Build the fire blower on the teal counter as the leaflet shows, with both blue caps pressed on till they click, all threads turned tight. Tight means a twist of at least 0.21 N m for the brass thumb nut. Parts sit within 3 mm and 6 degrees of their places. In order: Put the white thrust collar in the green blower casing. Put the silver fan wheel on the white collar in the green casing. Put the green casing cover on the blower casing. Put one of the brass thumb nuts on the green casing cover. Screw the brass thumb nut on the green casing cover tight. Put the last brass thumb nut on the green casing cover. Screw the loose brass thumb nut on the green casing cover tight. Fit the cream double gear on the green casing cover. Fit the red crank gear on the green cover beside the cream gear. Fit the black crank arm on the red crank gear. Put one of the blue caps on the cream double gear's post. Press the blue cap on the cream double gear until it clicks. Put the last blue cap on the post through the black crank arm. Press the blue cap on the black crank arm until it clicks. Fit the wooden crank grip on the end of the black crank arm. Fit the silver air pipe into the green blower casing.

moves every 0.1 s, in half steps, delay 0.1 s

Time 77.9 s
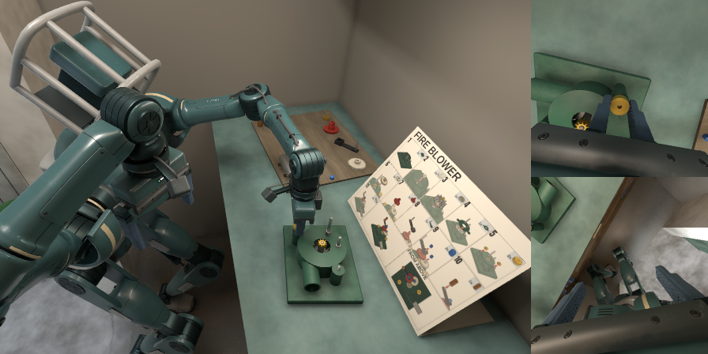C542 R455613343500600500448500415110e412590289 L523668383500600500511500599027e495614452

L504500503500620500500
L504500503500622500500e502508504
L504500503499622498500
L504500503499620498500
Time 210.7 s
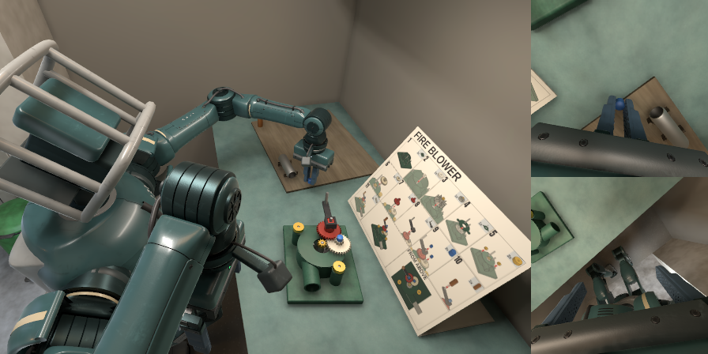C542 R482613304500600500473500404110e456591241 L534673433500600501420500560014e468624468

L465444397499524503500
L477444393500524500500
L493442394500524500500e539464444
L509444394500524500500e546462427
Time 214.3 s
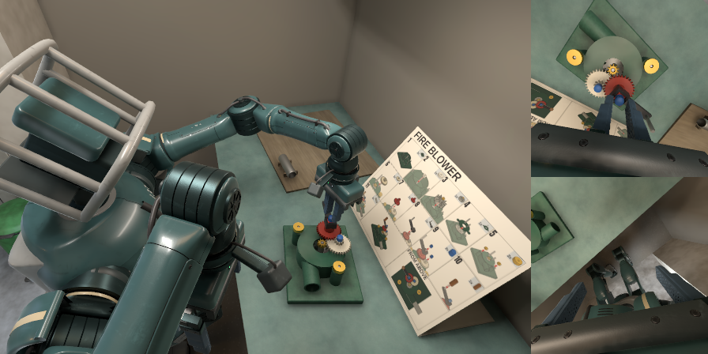C542 R482613304500600500473500404110e456590241 L541651379501600501451500587021e488612430

hold
L500498500500500500479
hold
hold
hold
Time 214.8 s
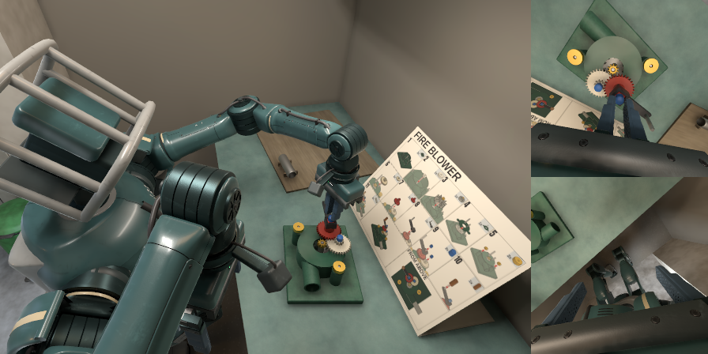C542 R482613304500600500473500404110e456590241 L541651379501600501451500587010e488612430

hold
hold
L500502500
L500508500
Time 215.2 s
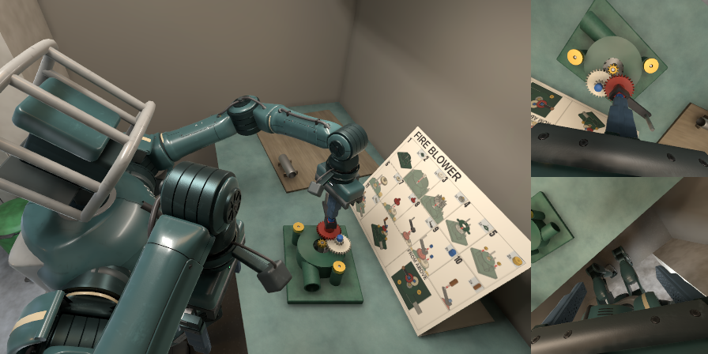C542 R482613304500600500473500404110e456590241 L541651379501600501451500587000e488612430

L500516500
L500520500
L500524500
L502532499
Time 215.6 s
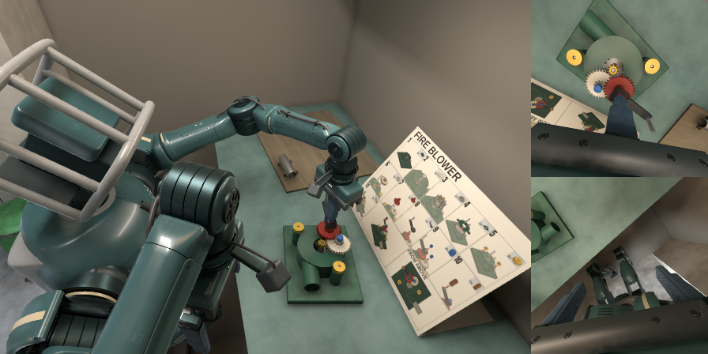C542 R482613304500600500473500404110e456590241 L541652379502600501451500587000e488612431

L503536501
L501536502
hold
L501526502
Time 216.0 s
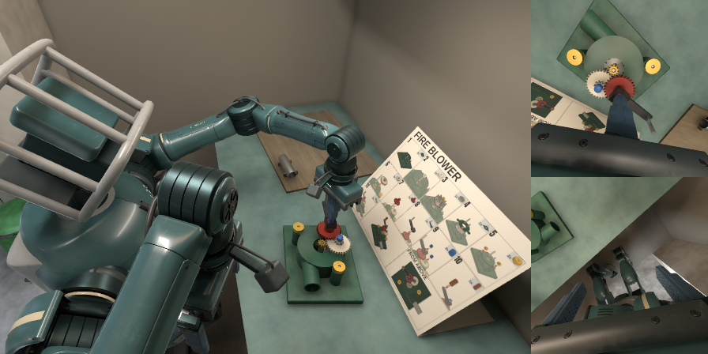C542 R482613304500600500473500404110e456590241 L541652379503600500451501587000e488613431

L501514502
L501502502
L500494500
L500492500
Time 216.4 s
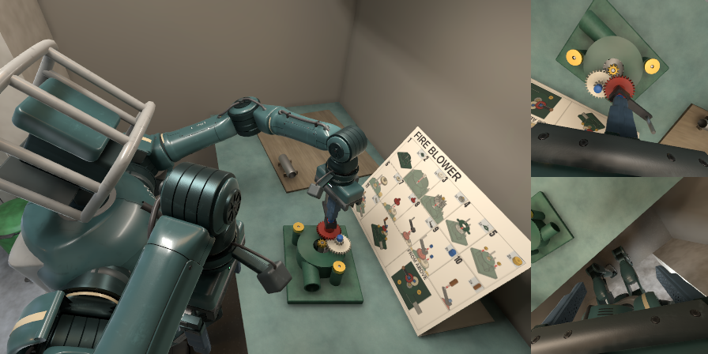C542 R482613304500600500473500404110e456590241 L541652379501600501451500587000e489613431

L500494500
hold
hold
L500500500500500500522
hold
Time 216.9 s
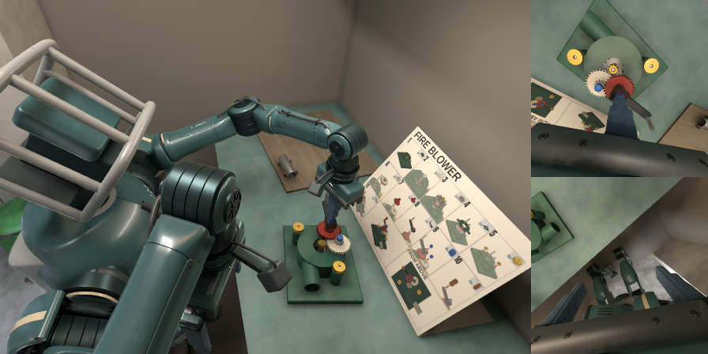C542 R482613304500600500473500404110e456590241 L541651379501600501451500587000e489612430

hold
L500500500
hold
hold
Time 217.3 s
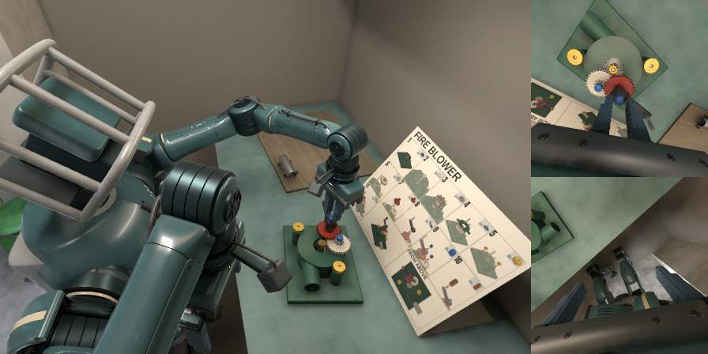C542 R482613304500600500473500404110e456590241 L541651379501600501451500587022e489612430

L500502500
L500516500e499500503
L500528500
L500520500
hold
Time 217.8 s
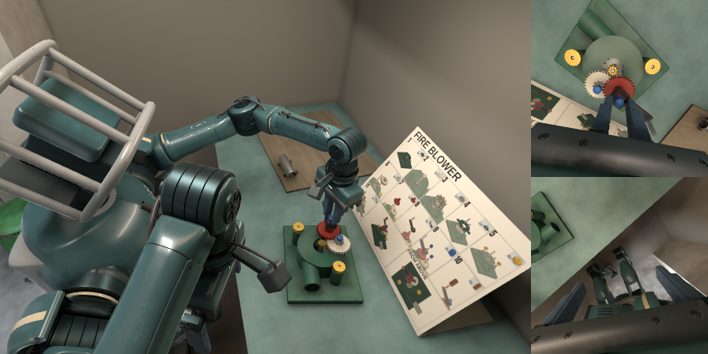C542 R482613304500600500473500404110e456591241 L541654379501600501451500587022e488613431

L500502500
hold
hold
hold
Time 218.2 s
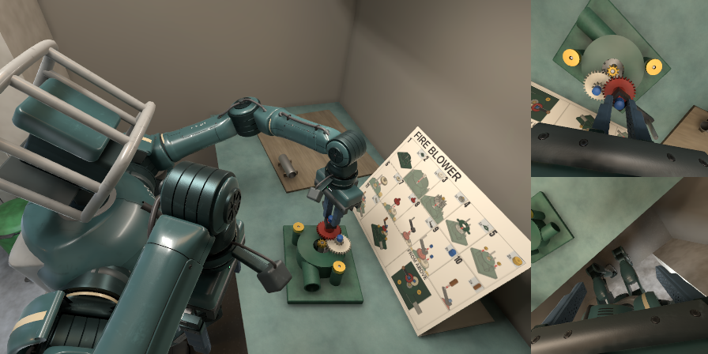C542 R482613304500600500473500404110e456590241 L541655379501600501451500587022e489613431

L500500500500500500478
hold
hold
hold
L500498500
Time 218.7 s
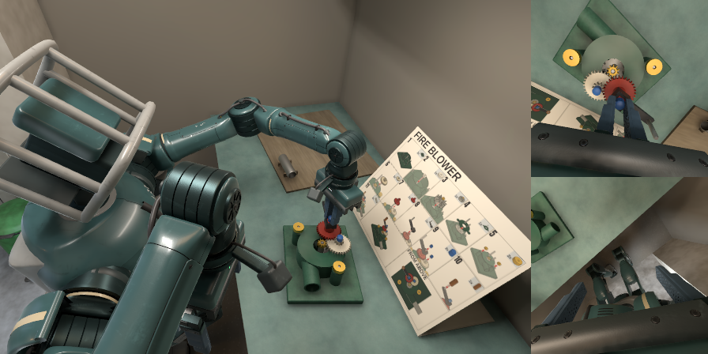C542 R482613304500600500473500404110e456590241 L541655379501600501451500587014e489613431

L500496500
L500494500
hold
hold
L500494500500500500524
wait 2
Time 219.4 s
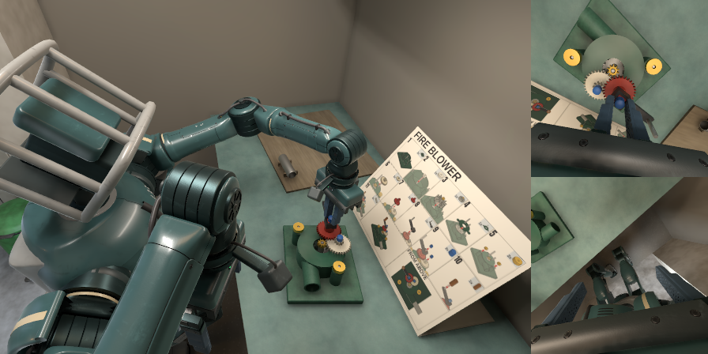C542 R482613304500600500473500404110e456590241 L541654379501600501451500587019e489613431

hold
hold
hold
L500488500
L499464503
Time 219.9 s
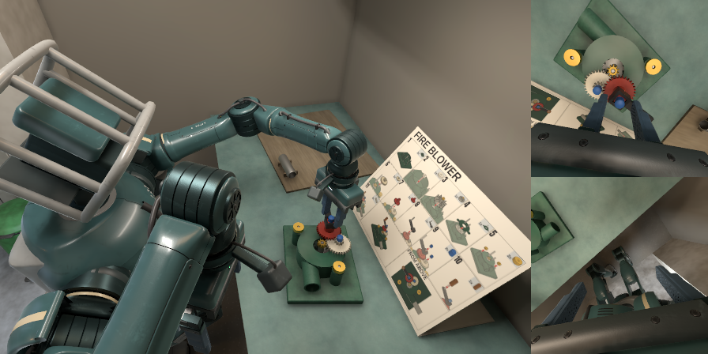C542 R482613304500600500473500404110e456590241 L541654379501600501451499587038e489613431

L494452523500494500500
L484460557501484497500
L476480593503474496500
L470500617504466498500e456498599
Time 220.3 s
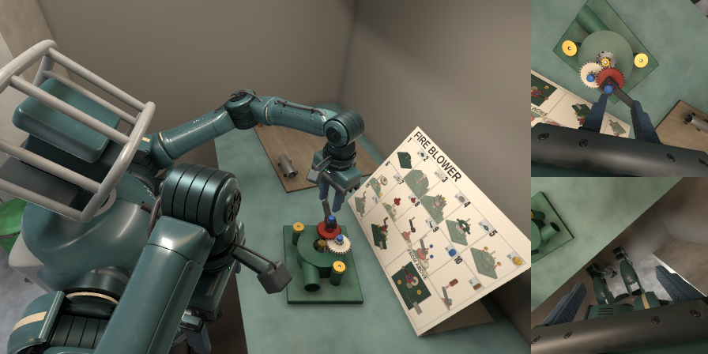C542 R482613304500600500473500404110e456590241 L539646387502600501445500583038e486610434

L467514625504464498500e448504601
L465518626504464498500e444512596
L466518627504462498500e440518589
L466518627504462498500e437518579
